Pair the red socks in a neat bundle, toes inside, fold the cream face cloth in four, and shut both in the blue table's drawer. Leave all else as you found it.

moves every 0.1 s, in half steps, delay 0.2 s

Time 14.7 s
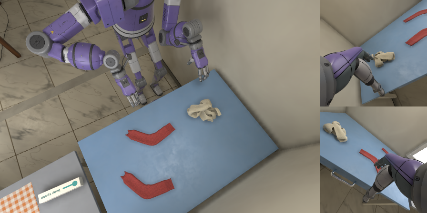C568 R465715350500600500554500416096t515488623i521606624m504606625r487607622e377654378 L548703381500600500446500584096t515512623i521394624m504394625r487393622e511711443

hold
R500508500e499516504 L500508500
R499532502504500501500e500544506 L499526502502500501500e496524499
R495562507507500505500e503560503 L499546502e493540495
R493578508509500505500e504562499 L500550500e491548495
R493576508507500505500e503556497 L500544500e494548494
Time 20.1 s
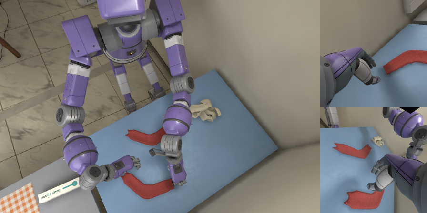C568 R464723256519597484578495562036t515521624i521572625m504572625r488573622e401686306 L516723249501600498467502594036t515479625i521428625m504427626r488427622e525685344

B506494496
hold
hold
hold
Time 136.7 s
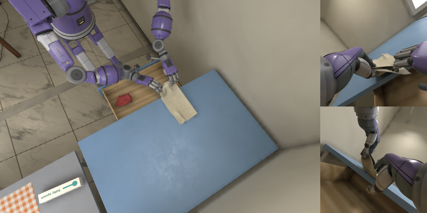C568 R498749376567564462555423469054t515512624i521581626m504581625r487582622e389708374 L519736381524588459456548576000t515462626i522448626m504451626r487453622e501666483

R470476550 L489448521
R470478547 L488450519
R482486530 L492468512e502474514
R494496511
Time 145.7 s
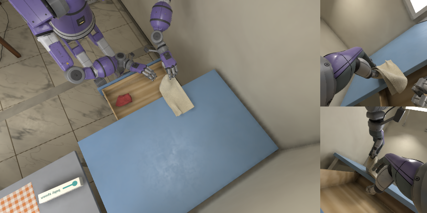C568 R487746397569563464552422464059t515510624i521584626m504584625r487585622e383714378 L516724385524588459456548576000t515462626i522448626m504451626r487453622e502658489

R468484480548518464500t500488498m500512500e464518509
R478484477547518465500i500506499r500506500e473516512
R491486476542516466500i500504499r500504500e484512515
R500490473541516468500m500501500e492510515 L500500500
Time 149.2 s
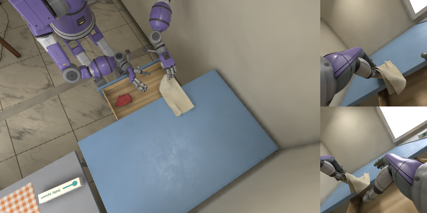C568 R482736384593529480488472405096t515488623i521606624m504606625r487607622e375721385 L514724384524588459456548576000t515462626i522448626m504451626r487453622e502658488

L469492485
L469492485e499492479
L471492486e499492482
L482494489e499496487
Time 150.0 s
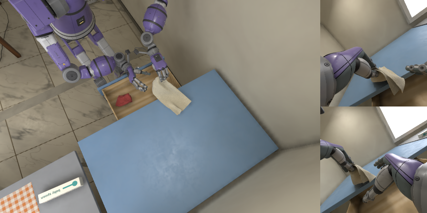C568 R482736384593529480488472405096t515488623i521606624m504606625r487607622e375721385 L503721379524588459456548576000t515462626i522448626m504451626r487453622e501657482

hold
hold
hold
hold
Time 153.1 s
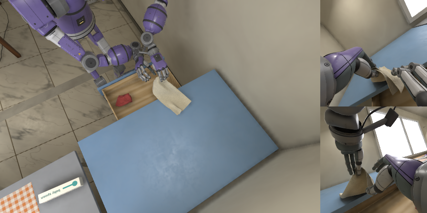C568 R488728389568533435462440430063t515508624i521586625m504586625r487586622e400716404 L504721379524588459456548576000t515462626i522448626m504451626r487453622e501657482

R522498477494508505500
R521502470
R521504464
R517504462500500500500e516484488
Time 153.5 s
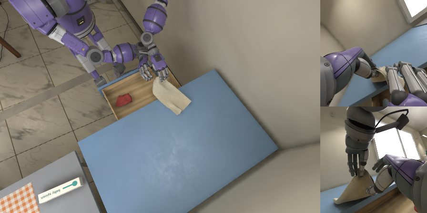C568 R492727386560531426458433438062t515508624i521586625m504586625r487586622e407712410 L504721379524588459456548576000t515462626i522448626m504451626r487453622e501657482

R507502463e509486475
R497500470
R494500481
hold
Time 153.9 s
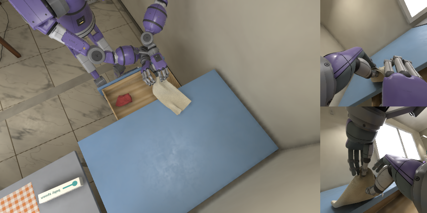C568 R495728378559531426458433438062t515508624i521586625m504586625r487586622e410709406 L504721379524588459456548576000t515462626i522448626m504451626r487453622e501657482

hold
hold
hold
R487502495
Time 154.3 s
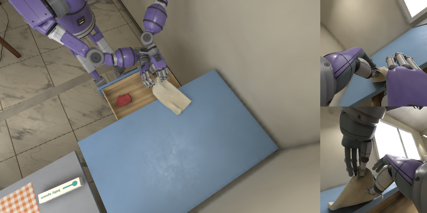C568 R495727376559531426459433438062t515508624i521586625m504586625r487586622e409709405 L504721379524588459456548576000t515462626i522448626m504451626r487453622e501657482

R476504489t500502500i500497500m500497500r500497500
R471504486t500508500i500491500m500492500r500492500
R475502488500498500500t500501500i500499500m500499500r500494500
R479500489500494500500t500506500i500497500m500499500r500494500
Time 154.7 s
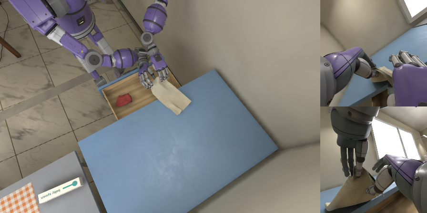C568 R492728375559532426459433438060t515509624i521584625m504584625r487585622e407710403 L504721379524588459456548576000t515462626i522448626m504451626r487453622e501657482

R483500491500492500500t500501500i500498500m500498500r500498500
R486502491500492503500t500504500i500495500m500495500r500496500
R490502493500492503500t500504500i500495500m500495500
R492500494501490501500t500504500i500496500m500495500
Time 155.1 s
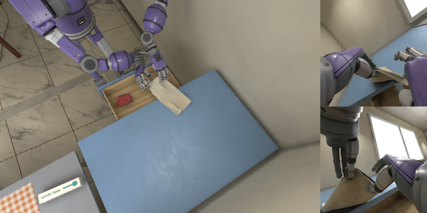C568 R487728373563532429462433436049t515514625i521578625m504579625r487578622e400713395 L504721379524588459456548576000t515462626i522448626m504451626r487453622e501657482

R492500494501490501500t500502500i500499500m500499500r500496500
R490500493500490503500t500506499i500496499m500498499r500495500
R490500495499490501500t500501500i500499500m500499500r500498500
R490500495500490500500t500505500i500497500m500498500r500496500
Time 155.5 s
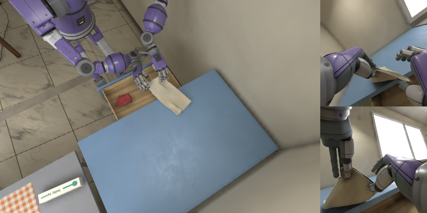C568 R485728372567534434468433433041t515519624i521575625m504575625r487573622e395714390 L504721379524588459456548576000t515462626i522448626m504451626r487453622e501657482

R492502494501490501500t500499500i500501500m500500501r500503500e483496472
R495500494t500499500i500501500
hold
hold
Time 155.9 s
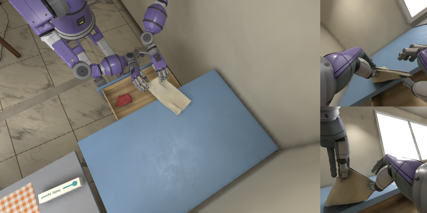C568 R484728371571534438473433431038t515521624i521573625m504574625r487572622e392714386 L504721379524588459456548576000t515462626i522448626m504451626r487453622e501657482

R500500500
hold
Rt500503500i500498500m500496499r500496500
R503504497t500505500i500492500m500494499r500494500
R506508497i500490500r500494500
R506510497t500504500i500495500m500495500r500494500
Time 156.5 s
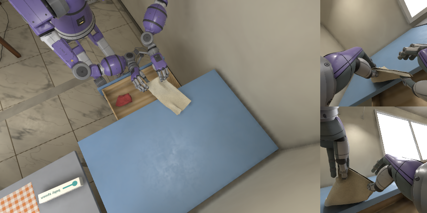C568 R484728371571534438473433431039t515520624i521574625m504574626r487574622e392714385 L504721379524588459456548576000t515462626i522448626m504451626r487453622e501657482

R506512497t500504500i500497500m500496500
R506512497t500504500m500496500
R506510497t500499500i500499500m500501500r500497500
R506510497t500504499i500497499m500499500r500494500
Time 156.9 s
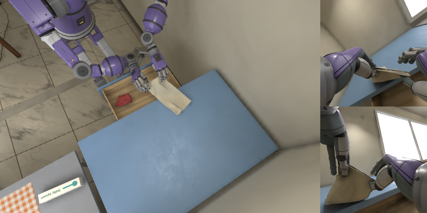C568 R485730370571534438473433431026t515526624i521566625m504567625r487566622e392714387 L504721379524588459456548576000t515462626i522448626m504451626r487453622e501657482

R506510497t500502500i500499500r500500499
Rt500503500i500499500m500499500r500497499
Rt500506499i500497500m500499500r500498500
Rt500500501i500501500r500502500
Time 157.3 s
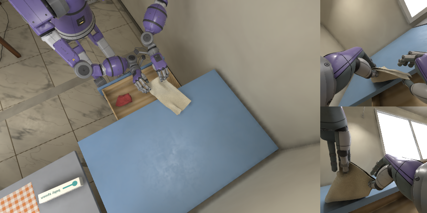C568 R486733369571534438473433431020t515529624i521563625m504565625r487563621e394714388 L504721379524588459456548576000t515462626i522448626m504451626r487453622e501657482

Rt500499500
hold
Rt500499500
hold
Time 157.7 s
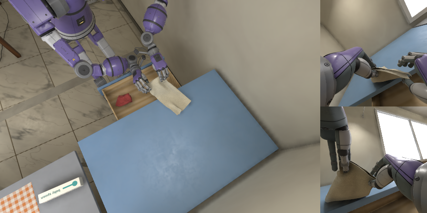C568 R486733370571534438473433431019t515530624i521563625m504565625r487563621e394714388 L504721379524588459456548576000t515462626i522448626m504451626r487453622e501657482

hold
R501502501t500503500i500498500m500498500r500498500
Rt500505500i500496500m500496500r500496500
R501504504t500505500i500496500m500496500r500496500
R501504504t500504500i500496500m500496500r500495500
R501502504t500504500i500496500m500496500r500495500
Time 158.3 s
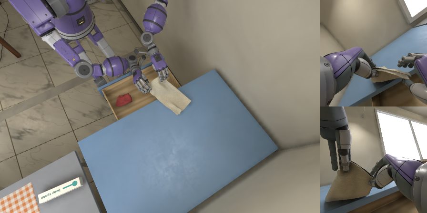C568 R487733370571534438473433431014t515533624i521562625m504562625r487562621e394714388 L504721379524588459456548576000t515462626i522448626m504451626r487453622e501657482

R503502503t500504500i500496500m500496500r500495500
R501502504t500504500i500495500m500496500r500495500
R501504504t500504500i500495500m500496500r500495500
R501504504t500505500i500495500m500496500r500495500
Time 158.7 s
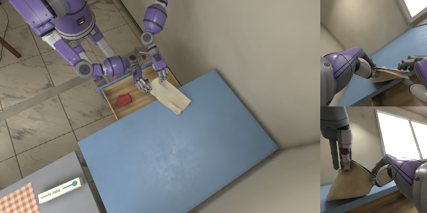C568 R487734370571534438473433431005t515537624i521557625m504557625r487556621e394714389 L504721379524588459456548576000t515462626i522448626m504451626r487453622e501657482

R503502503t500505500i500494500m500495500r500495500
Rt500507499i500493499m500495500r500495500
R500500500t500503499i499492498m500494500
Ri499495498m500493499
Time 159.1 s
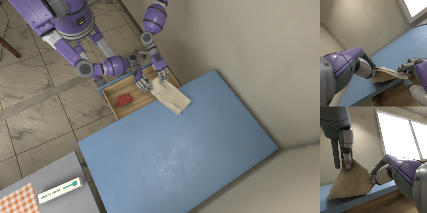C568 R487734371571534438473433431001t515538626i522554627m504554626r487550622e395715390 L504721379524588459456548576000t515462626i522448626m504451626r487453622e501657482

Rt500511497i499494498m500497498
Rt501517495i499493497m500497497
Rt501521494i499491497m501496497
hold
hold
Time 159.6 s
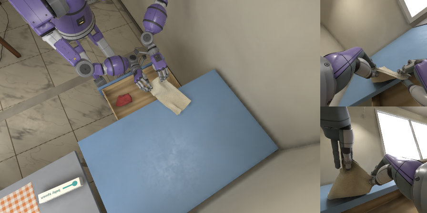C568 R487734371571534438473433431000t515536626i521550626m503552626r487547622e395715390 L504721379524588459456548576000t515462626i522448626m504451626r487453622e501657482

hold
R503488497498484518500 L504496502
R507474493496468537500 L508494503499500501500
R506464489495460545500e456464405 L510492502500502503500
R506464492495458545500e462452409 L510494502
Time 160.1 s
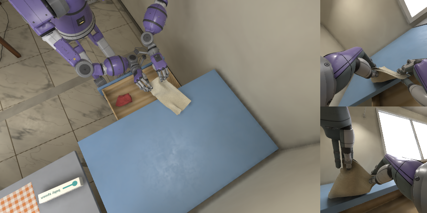C568 R488734371571537441479431431000t515538626i521552626m504552626r487547622e393714388 L504720379524588459456548576000t515462626i522448626m504451626r487453622e501657482

R507464493495458545500e468446418 L513494502500500503500
R509464495497460544500e474440428 L513494502500500503500
R510464493497460544500e481432433 L511492503
R510464493495460545500e488422437 L511492503500502503500
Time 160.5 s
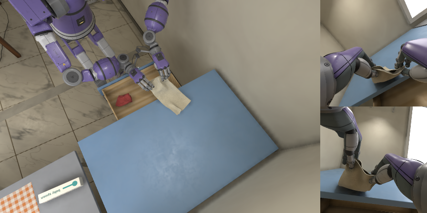C568 R489726370569562462527430434000t515538626i521552626m504552627r487547622e384702366 L506719379522588458455547576000t516462626i522448626m504451626r487453622e502655484

R510466493497460547500e496416446 L511494503
R513464493497462547500e505410455 L513490502503502503500
R514452495498468540500e514408465 L513472502504500504500
R513438499503476533500e522408474 L514450503505500506500
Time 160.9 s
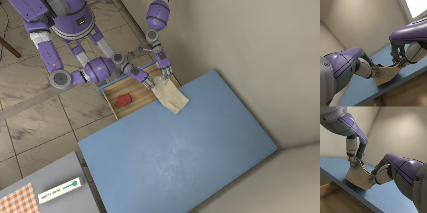C568 R491720369554581478565443450000t515538626i521552626m504553627r487547622e383685354 L509717380520589458455546577000t516462626i522448626m504451626r487453622e502653486

R511418506507486526500e525412483 L512426510510500507500
R506408516511494520500e524422491 L506412516515502510500e492420518
R495410527513498518500e519428496 L493410525516502515500e486426529
R480428537518498519500 L480428535518502519500e487446536
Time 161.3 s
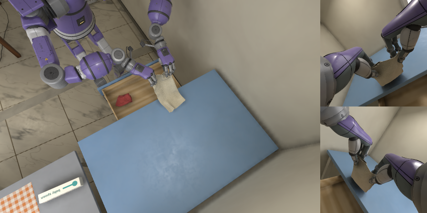C568 R493709370539591486582459460000t515538626i521552626m504553627r487547622e387671351 L511709381516591462454541579000t516462626i522448626m504451626r487453622e501645487

R467464550520498525500 L467462550522502521500e490468536
R458498561522496526500 L457498559526504525500e496494539
R456520565523496528500 L454520565529504525500e501518540
R456528565522496529500 L455530563527504524500
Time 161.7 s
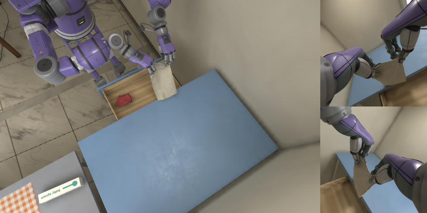C568 R487694380523597500588479457000t515538626i521552626m504553627r487547622e390658350 L506694391502597477451522584000t516462626i522448626m504451626r487453622e499633496

R458532561520496528500 L458534561525504521500
R463536554516496523500 L463538554522504518500
R469542545515498519500 L467542544521504516500
R473546539512498516500 L470546538516504515500
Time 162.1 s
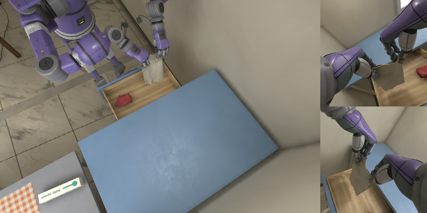C568 R478700393504599515591502459000t515538626i521552626m504553627r487547622e392660352 L496700404486599494452498588000t516462626i522448626m504451626r487453622e499637502

R476548536509496516500 L475548534514502512500
R480544532508496514500 L479544530514502509500
R488528519505498509500e503510503 L486528521
Re500498500
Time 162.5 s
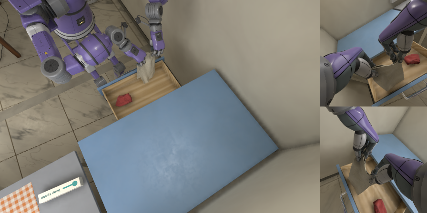C568 R472709402492597522591517461000t515538626i521552626m504553627r487547622e394665353 L490709413477597506455484588000t516462626i522448626m504451626r487453622e499640504

hold
hold
R500500500
hold
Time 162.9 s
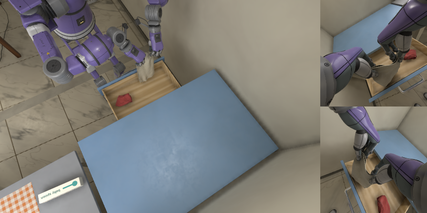C568 R470712403489596524590520462000t515538626i521552626m504553627r487547622e394665353 L488712415475597509455481587000t516462626i522448626m504451626r487453622e499640504

hold
hold
hold
hold
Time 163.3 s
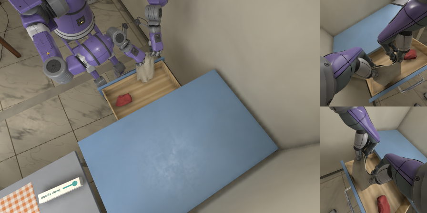C568 R470712403489596524590520462000t515538626i521552626m504553627r487547622e394665353 L488712414475597509455481587000t516462626i522448626m504451626r487453622e499640504

hold
hold
hold
hold
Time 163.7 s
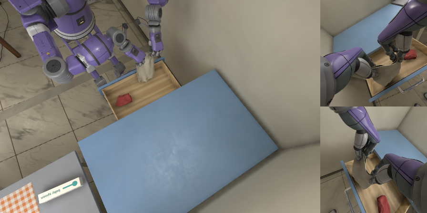C568 R470712403489596524590519462000t515538626i521552626m504553627r487547622e394665353 L488712414476597509455481587000t516462626i522448626m504451626r487453622e499640504

hold
hold
hold
hold
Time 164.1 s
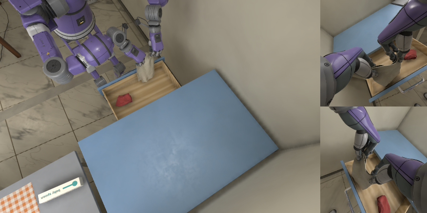C568 R470712403489596524590519462000t515538626i521552626m504553627r487547622e394665353 L488712414476597509455481587000t516462626i522448626m504451626r487453622e499640504

hold
hold
hold
hold
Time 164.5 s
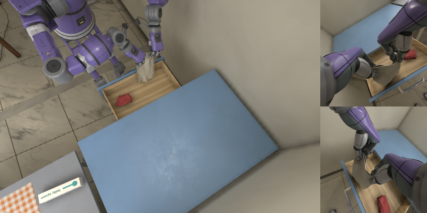C568 R470712403489596524590519462000t515538626i521552626m504553627r487547622e394665353 L488712414476597509455481587000t516462626i522448626m504451626r487453622e499640504

hold
R506510492 L506510492
R511522482499500501500 L511522482e504500472
R518532470 L518530470501500499500e506500456
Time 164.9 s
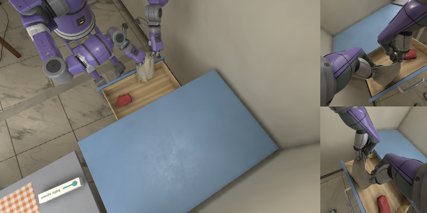C568 R471712403489596524590519462000t515538626i521552626m504553627r487547622e394665353 L489712414475597509455481587000t516462626i522448626m504451626r487453622e499640503

R524538461497500500500 L523532460e508506452
R530544450 L530542450500500497500e508514444
R535550443494500497500 L535550443497500494500e507518434
R536560439492502494500 L538558438495498491500
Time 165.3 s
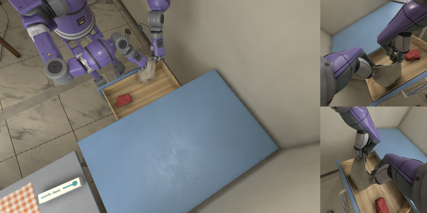C568 R474718398489597523590520462000t515538626i521552626m504553627r487547622e394667354 L492717409476597510455480587000t516462626i522448626m504451626r487453622e500641496

R538564438490502490500 L539562436490498490500
R538566441489502488500 L536566442489498488500
R535566443488502487500 L535566443488498487500
R532562449489502485500e502530511 L532564446485498487500
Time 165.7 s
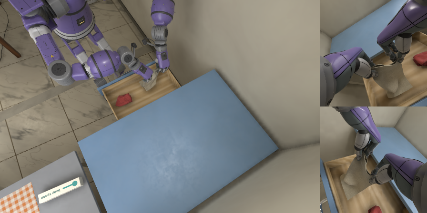C568 R482730385492598519591515461000t515538626i521552626m504553627r487547622e394673355 L500729396481598507454485587000t516462626i522448626m504451626r487453622e501646483

R529560452491502484500e500528511 L529560452483498488500
R527558453491502484500 L529560454485498490500
R524556458491502487500 L527554459486498491500
R515538472493502490500 L518538472490498493500
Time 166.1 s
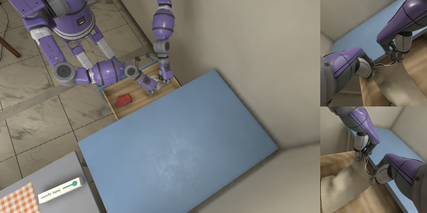C568 R489743374502599511591503459000t515538626i521552626m504553627r487547622e394679358 L507743385489599497452497588000t516462626i522448626m504451626r487453622e500657473

hold
hold
hold
hold
